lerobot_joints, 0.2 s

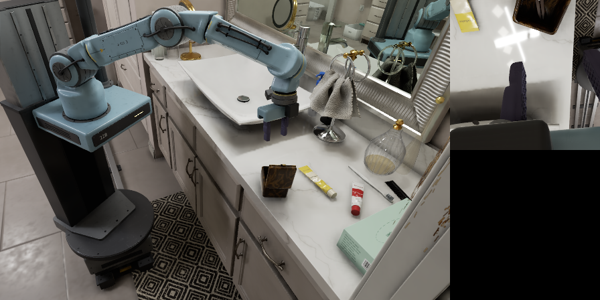R joints -14 60 -7 45 -24 80 18, 770 114 1021, 15 -10 -98, -50 -86 1, 50. Torso joints 578. Base. Camera 949 -583 1489, -36 70 -62, 87 49 4
{"j1.pos": -13.6, "j2.pos": 60.3, "j3.pos": -7.3, "j4.pos": 45.2, "j5.pos": -23.6, "j6.pos": 79.6, "j7.pos": 18.1, "grip.pos": 69, "t1.pos": 578.1, "forward.pos": 0.0, "left.pos": 0.0, "turn_left.pos": 0.0}

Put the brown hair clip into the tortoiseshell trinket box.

{"j1.pos": -13.8, "j2.pos": 60.1, "j3.pos": -7.4, "j4.pos": 45.1, "j5.pos": -23.7, "j6.pos": 80.1, "j7.pos": 18.1, "grip.pos": 69, "t1.pos": 578.1, "forward.pos": -0.1, "left.pos": 0.1, "turn_left.pos": 0.0}
